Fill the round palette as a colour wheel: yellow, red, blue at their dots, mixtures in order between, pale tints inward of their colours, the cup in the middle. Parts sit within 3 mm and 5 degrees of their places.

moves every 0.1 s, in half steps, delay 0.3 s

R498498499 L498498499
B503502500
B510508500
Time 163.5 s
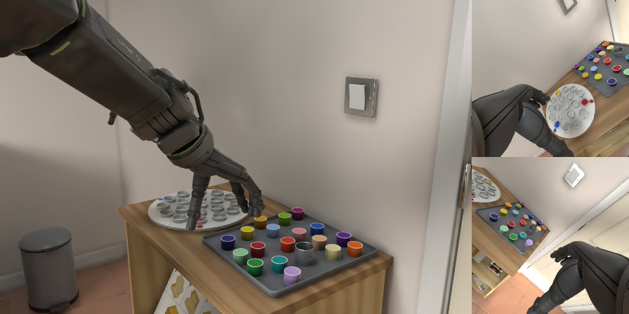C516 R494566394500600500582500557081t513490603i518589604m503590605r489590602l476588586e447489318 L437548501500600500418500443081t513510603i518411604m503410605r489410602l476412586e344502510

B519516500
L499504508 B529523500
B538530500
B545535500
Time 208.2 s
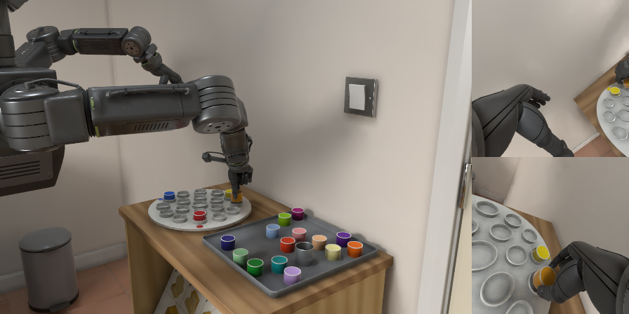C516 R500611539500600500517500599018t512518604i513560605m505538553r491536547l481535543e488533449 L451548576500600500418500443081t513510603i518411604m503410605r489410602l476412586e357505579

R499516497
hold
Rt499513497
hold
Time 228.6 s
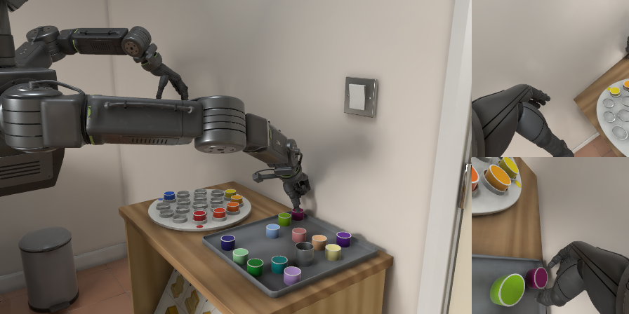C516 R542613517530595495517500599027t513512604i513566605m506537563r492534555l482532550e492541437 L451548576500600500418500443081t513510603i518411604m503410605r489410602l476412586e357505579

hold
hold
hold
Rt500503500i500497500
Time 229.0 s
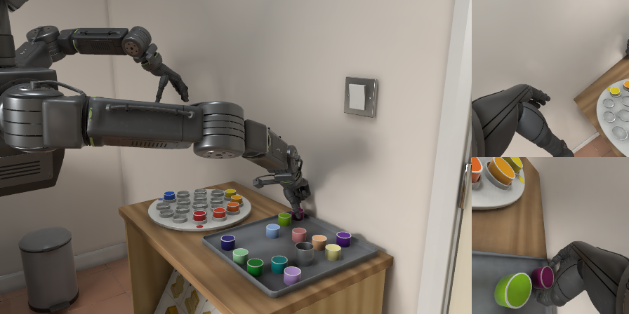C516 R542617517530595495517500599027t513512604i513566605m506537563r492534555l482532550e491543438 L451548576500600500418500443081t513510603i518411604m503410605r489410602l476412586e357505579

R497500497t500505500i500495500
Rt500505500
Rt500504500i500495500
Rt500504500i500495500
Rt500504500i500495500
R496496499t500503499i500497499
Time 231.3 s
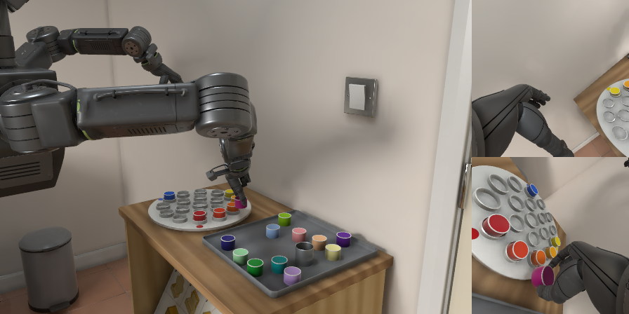C516 R500607515530595510468501595018t513518604i514560605m506538553r492534548l482534543e493530423 L451548576500600500418500443081t513510603i518411604m503410605r489410602l476412586e357505579

R360510489501454503500
R377516489499462502500
R406522492499474502500
R438524494
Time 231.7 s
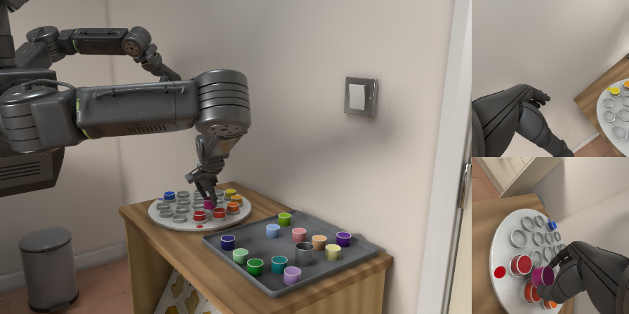C516 R479607513526595517443501582018t513518604i514560605m506538553r491534548l482534543e493529423 L451548576500600500418500443081t513510603i518411604m503410605r489410602l476412586e357505579

R465520497
R482512497
hold
hold
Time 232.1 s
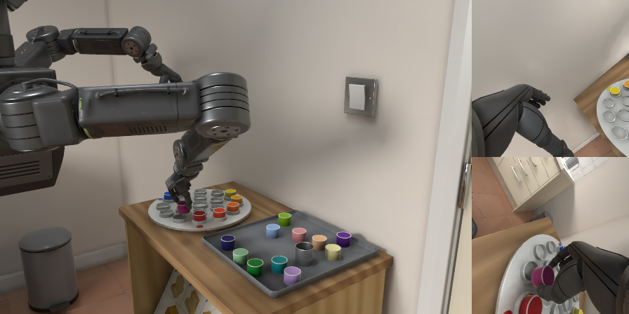C516 R463609512522595521430501571018t513518604i514560605m506538553r491534548l482534543e493531427 L451548576500600500418500443081t513510603i518411604m503410605r489410602l476412586e357505579

hold
hold
R498502499
R500506500
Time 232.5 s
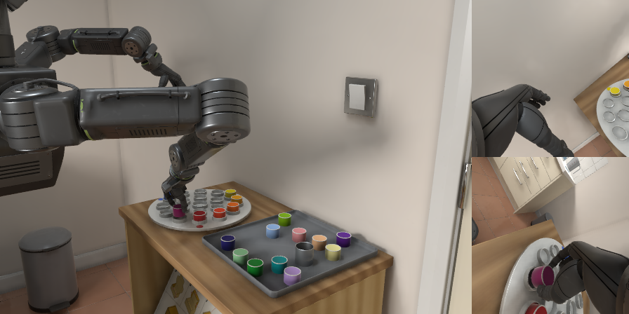C516 R461611512522595521429500571018t513518604i514560605m506538553r491534548l482534543e493533428 L451548576500600500418500443081t513510603i518411604m503410605r489410602l476412586e357505579

R498514499
R498522499
R498522499
R498520499
hold
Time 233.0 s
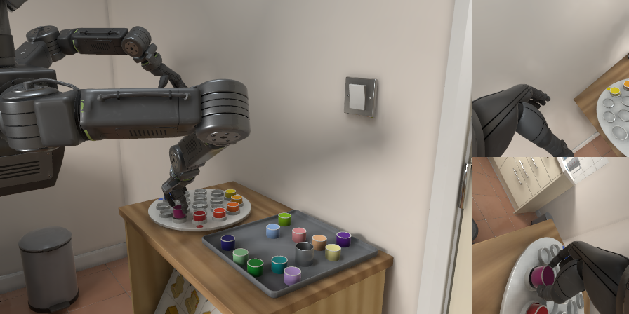C516 R461612513522595521429500571018t513518604i514560605m506538553r491534548l482534543e493533428 L451548576500600500418500443081t513510603i518411604m503410605r489410602l476412586e357505579

hold
hold
hold
R499502497t501506499i500494499
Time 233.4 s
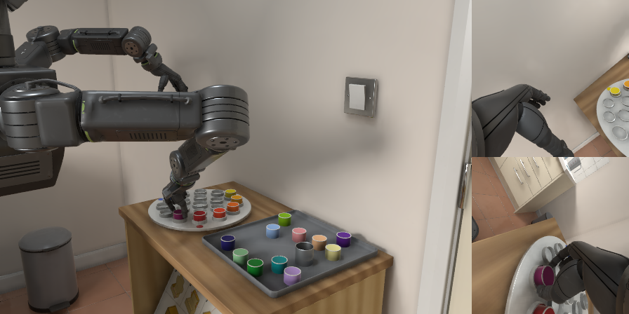C516 R461615513522595521429500571018t513518604i514560605m506538553r491534548l482534543e493536428 L451548576500600500418500443081t513510603i518411604m503410605r489410602l476412586e357505579

Rt501500500i500499500
Rt500499500i500501500
R499500497t500498500i500502500
R499488497t500498500i500502500
R504476495t500497500i500502500
R519458490500502500500t500496500i500504500m500499503r500500502l500500502
R541450484500506500500i500504500m500500505r500499503l500499503
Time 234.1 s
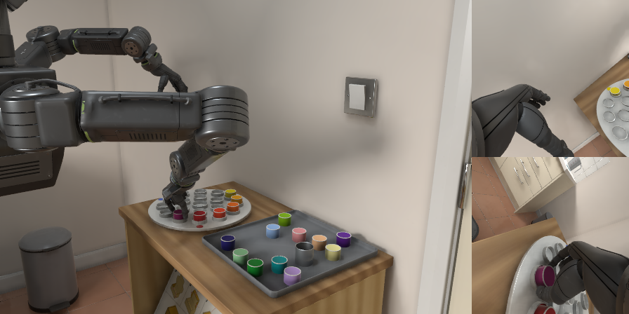C516 R461616513522595521429500571021t513516604i513562605m506538553r491534548l482534543e493536428 L451548576500600500418500443081t513510603i518411604m503410605r489410602l476412586e357505579

R573452473500516500500m500500505
R603460464500524500500m500500505r500500505l500499504
R626474456500532500500m500499504e497480428
R638486452501538498500m500499504l500501502e495492431
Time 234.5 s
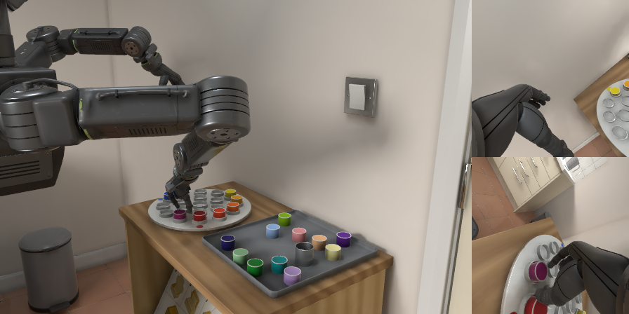C516 R465610511522595521430500572027t513513604i513566605m506537556r491534550l482533546e493532426 L451548576500600500418500443081t513510603i518411604m503410605r489410602l476412586e357505579

R641494451501542498500r500500502l501500501e494508435
R642496452501546498500l501500501e493520437
R642498452500548500500
R642498452500550500500
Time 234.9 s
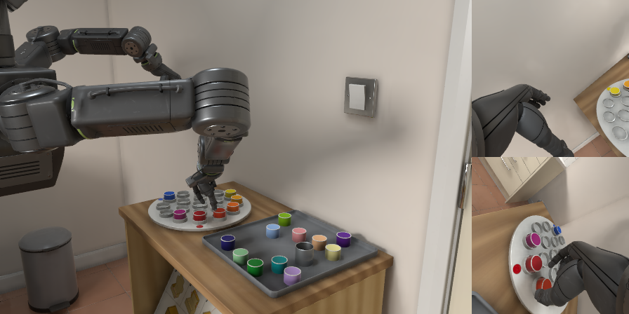C516 R484606505525595517443500582027t513512604i513567605m506536562r491534554l482533549e493528416 L451548576500600500418500443081t513510603i518411604m503410605r489410602l476412586e357505579

R643500450500552500500
R642498452501552498500
R642498452499552497500e500506496
R642498452499552497500e501500507
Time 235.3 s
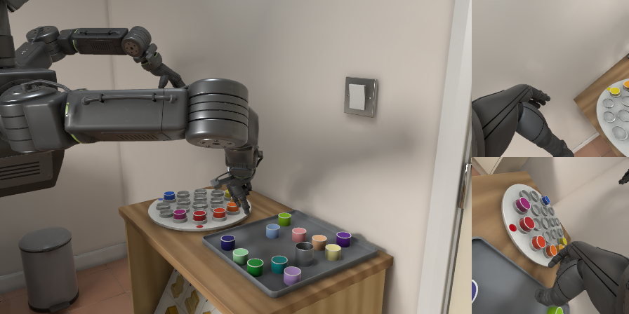C516 R506606498528595511466500594027t513512604i513567605m506536562r492534555l482533550e492531407 L451548576500600500418500443081t513510603i518411604m503410605r489410602l476412586e357505579

R642498452499550497500
R644498452501548498500
R644500452501544498500
R642504454501540498500
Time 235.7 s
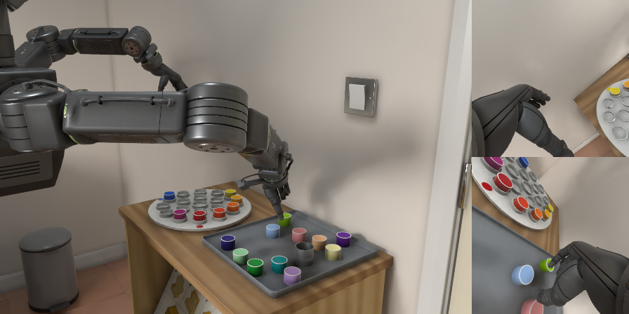C516 R528606490530595502492500600027t513512604i513567605m506536562r492534555l482533550e491532405 L451548576500600500418500443081t513510603i518411604m503410605r489410602l476412586e357505579

R628512457499534497500
R606518463499526497500
R575526474499518497500
R547528485
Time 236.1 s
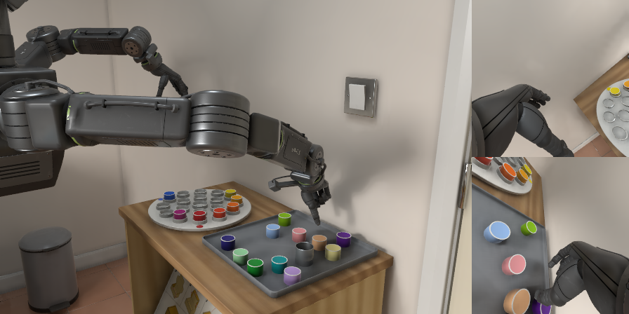C516 R551606483530595495515500599027t513512604i513567605m506536562r492534555l482533550e492535408 L451548576500600500418500443081t513510603i518411604m503410605r489410602l476412586e357505579

R523522492
hold
hold
hold
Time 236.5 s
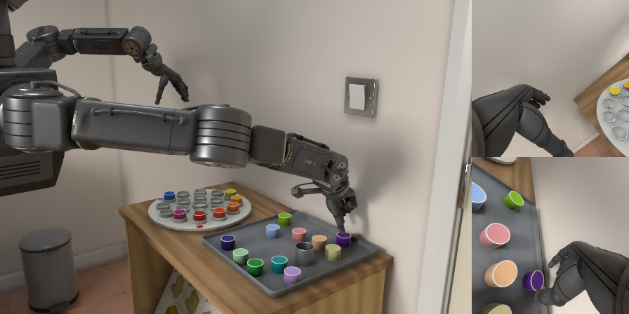C516 R563610479529595492525500597027t513512604i513567605m506536562r492534555l482533550e493541414 L451548576500600500418500443081t513510603i518411604m503410605r489410602l476412586e357505579

hold
hold
hold
R497498501
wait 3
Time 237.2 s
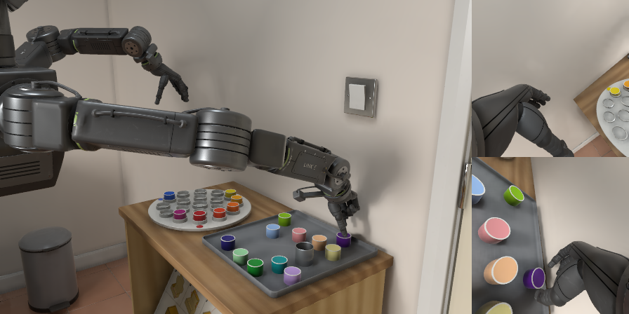C516 R564611479530595492525500597027t513512604i513567605m506536562r492534555l482533550e493543415 L451548576500600500418500443081t513510603i518411604m503410605r489410602l476412586e357505579

R496508499
R496520499
R496528499
R496530499
R496522499
hold
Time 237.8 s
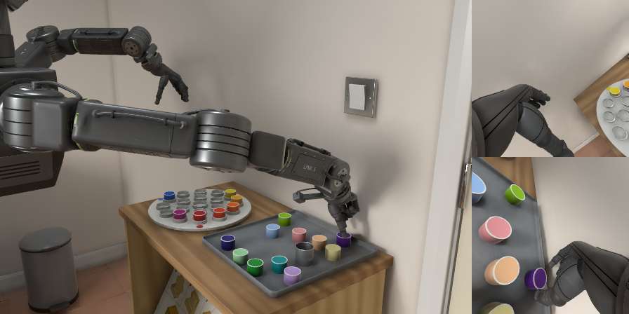C516 R564613479530595492525500597027t513512604i513567605m506536562r492534555l482533550e493543415 L451548576500600500418500443081t513510603i518411604m503410605r489410602l476412586e357505579

hold
hold
hold
Rt500503500i500497500
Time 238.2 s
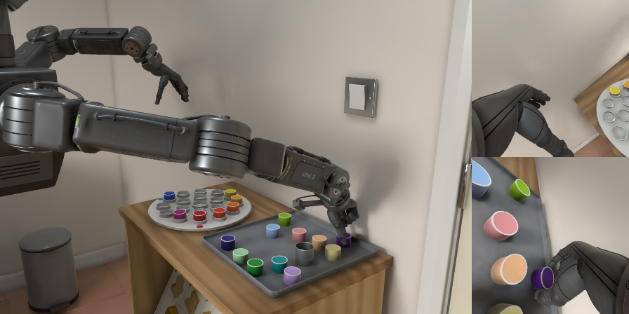C516 R563617479530595492525500597027t513512604i513567605m506536562r492534555l482533550e492546416 L451548576500600500418500443081t513510603i518411604m503410605r489410602l476412586e357505579

R498500499t500505500i500495500
hold
Rt500504500i500495500
Rt500504500i500495500
Rt500501500i500498500
R496496500t500503499i500496499m500500499
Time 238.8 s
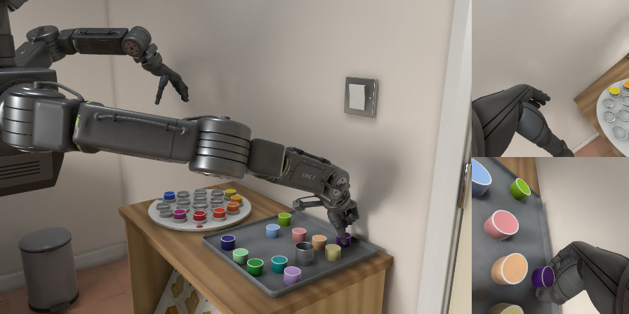C516 R564617479530595492525500597020t513516604i513562605m506536562r492534555l482533550e492546417 L451548576500600500418500443081t513510603i518411604m503410605r489410602l476412586e357505579

R496494500t500508498i500492498m500500498r500500498l500500498
R496484500t501512498i501489498m500500497e500486500
R494472500m500500497r500500497l501500498e503476497
R481454505500498500500t501512498i502488498m500500497l501500498
R461440512500496500500m500500497r500500498
R428440525500488500500i501488497r500500498l500500498
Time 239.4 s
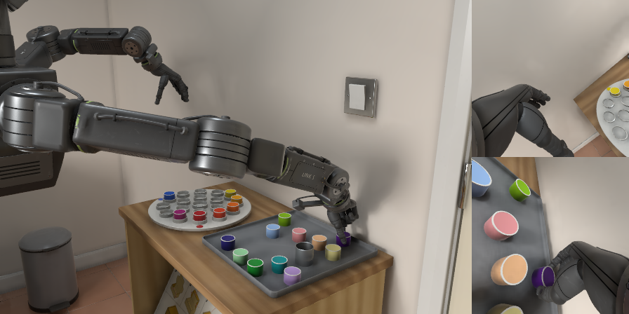C516 R563616479530595492525500597018t513518604i513560605m506536561r492534554l482533548e492546416 L451548576500600500418500443081t513510603i518411604m503410605r489410602l476412586e357505579

R395446535500482500500m500500497r500500498l500500498
R370464545500474500500e495442465
R357480550501470503500m500500498r500500498l500501498e494460472
R349492553501466503500e496480479
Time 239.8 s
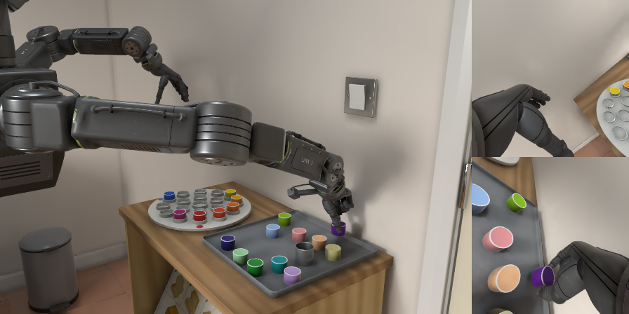C516 R559609481531595493523500597017t513518604i513559606m506536557r492533552l483533546e493538413 L451548576500600500418500443081t513510603i518411604m503410605r489410602l476412586e357505579

R349496553501462503500m500501498r500501498
R348498555499460502500
R349498553500458500500
R348498555500456500500
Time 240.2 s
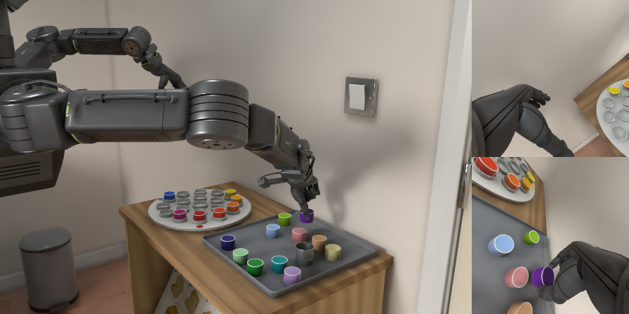C516 R540605488531595497509500600017t513518604i512559605m506536554r492533549l482533544e492531407 L451548576500600500418500443081t513510603i518411604m503410605r489410602l476412586e357505579

R348498555500456500500e505498526
R347500553499456502500e506494539
R347500553499456502500
R349500553499456502500
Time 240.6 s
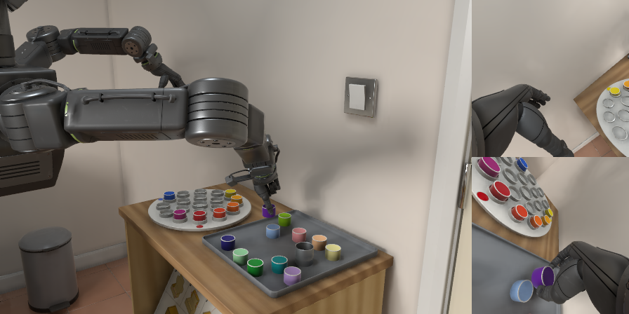C516 R517605496532595504488500599018t513518604i512559605m506537553r492534548l482534544e492530407 L451548576500600500418500443081t513510603i518411604m503410605r489410602l476412586e357505579

R349498553501456503500
R349500553501458503500
R352500552502462501500t500512497r500501499l500501499
R352502552500464500500
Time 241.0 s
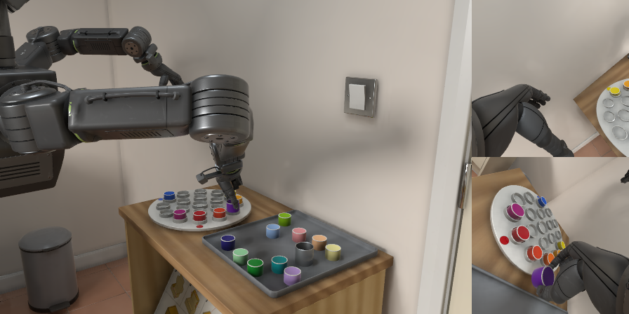C516 R495605505530595510466501594018t513518604i512559605m506537553r492534548l482534544e493530412 L451548576500600500418500443081t513510603i518411604m503410605r489410602l476412586e357505579

R354506551500468500500
R368512548502472501500
R389522539502478501500
R420530526t500512498i502488497r499501499e492532557
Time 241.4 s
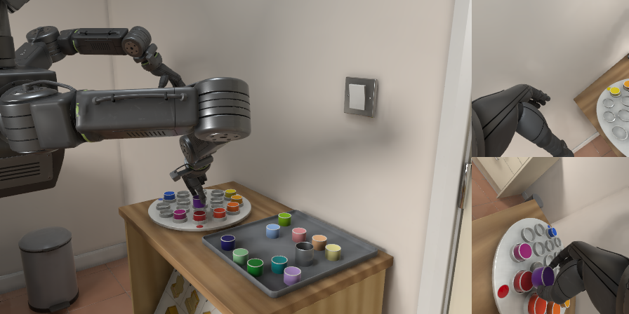C516 R472605513527595516447501585018t513518604i512559605m506537553r492535547l482534543e493532423 L451548576500600500418500443081t513510603i518411604m503410605r489410602l476412586e357505579

R448530516e493528538
R474524507e495518524
Re496514509
R494506498500498500500
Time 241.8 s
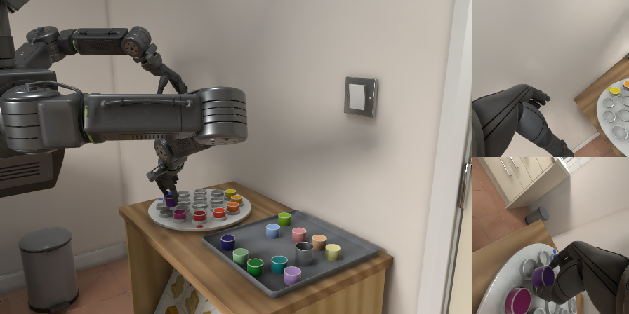C516 R454608520525595519436501577018t512518604i512559605m506537553r492535547l482535543e492537435 L451548576500600500418500443081t513510603i518411604m503410605r489410602l476412586e357506579

hold
R499500497
hold
hold
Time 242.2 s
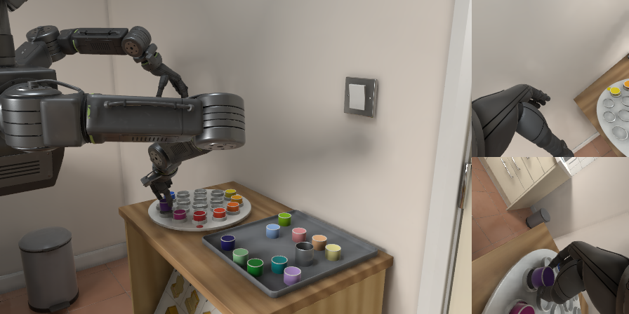C516 R450611522524595520435500576018t512518604i513559605m506537553r491536547l482535543e492539438 L451548576500600500418500443081t513510603i518411604m503410605r489410602l476412586e357505579

R500502500
R500506500
R500516500
R499522497t502513497i501489497
R499524497
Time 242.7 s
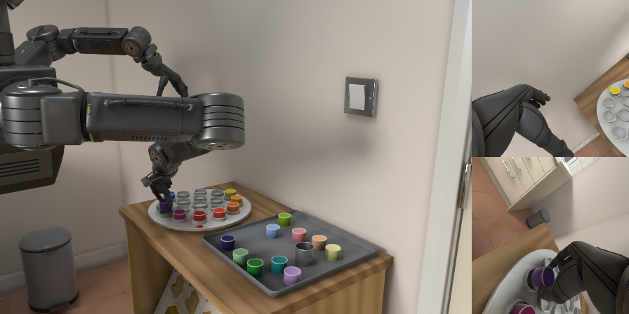C516 R450611522524595520435500576018t512518604i513559605m506537553r491536547l482535543e492539438 L451548576500600500418500443081t513510603i518411604m503410605r489410602l476412586e357504579

R499520497
hold
hold
hold
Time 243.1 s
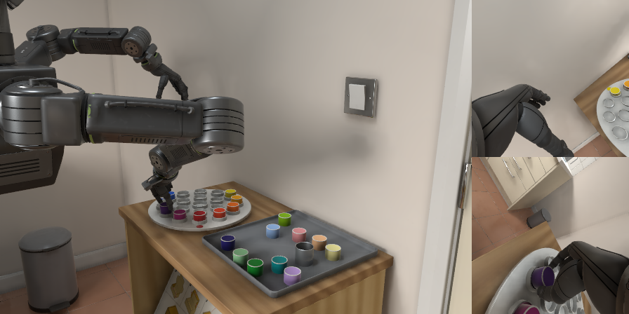C516 R451614522524595520435501576018t512518604i513559605m506537553r491536547l482535543e491542438 L451548576500600500418500443081t513510603i518411604m503410605r489410602l476412586e357504579

hold
hold
R499500497
R500502496
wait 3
Rt501506499i501494499
R499502497t501500500i500499500
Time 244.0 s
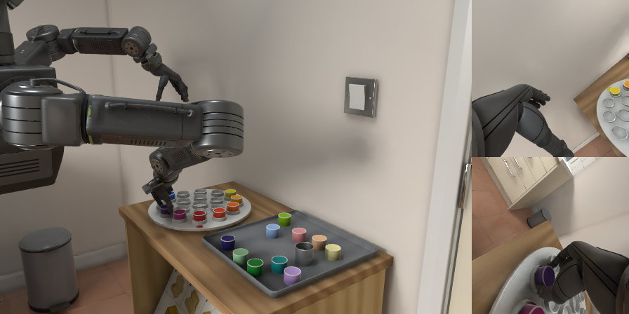C516 R451615522524595520435500576018t512518604i512560605m506537553r491536547l482535543e491543438 L451548576500600500418500443081t513510603i518411604m503410605r489410602l476412586e357504579

Rt500499500i500501500
R501500498t500498500i500501500
R501490496t500498500i500502500
R503476493t500497500i500502500
R513462484499504502500t500496500i500504500m500499503r500499503l500500502
R525452469499508504500i501504500m500499506l500499503
R549452449497516507500t501498500m500499507r500499506l501498505
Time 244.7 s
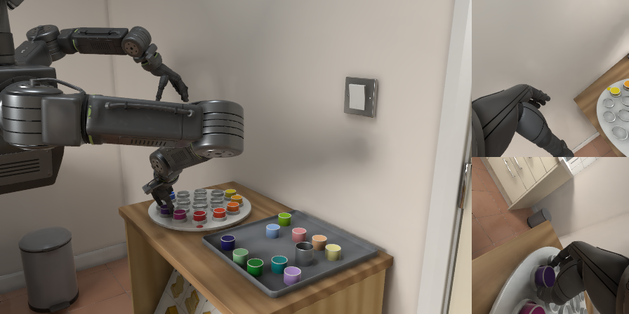C516 R451615522524595520435501576022t512516604i512562605m506537553r491536547l482535543e491543438 L451548576500600500418500443081t513510603i518411604m503410605r489410602l476412586e357504579

R569458426496524511500m500500505r500500504l500499503
R583472413494532515500m500500504r500500502l500500503e507460391
R589484407493536519500r500500502l500500502
R591492407492540520500
